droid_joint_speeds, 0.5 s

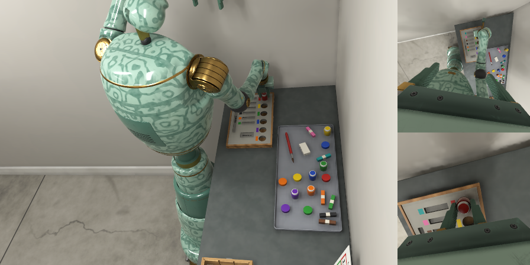R joints 25 -3 -10 60 29 -88 13, 493 -152 45, 16 7 -98, 39 -92 0, 31. L joints 135 2 -95 78 -87 118 -143, 345 -48 637, 0 0 -100, 0 -100 0, 110. Torso joints 521. Base. Camera -741 -917 1390, 48 51 -72, 53 -82 -23

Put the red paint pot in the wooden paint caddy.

[0.02, 0.01, -0.02, -0.09, -0.02, 0.10, -0.03, 0.80, 0.00, 0.00, 0.00, 0.00, 0.00, 0.00, 0.00, 0.00, 0.000, 0.000, 0.000, 0.000]
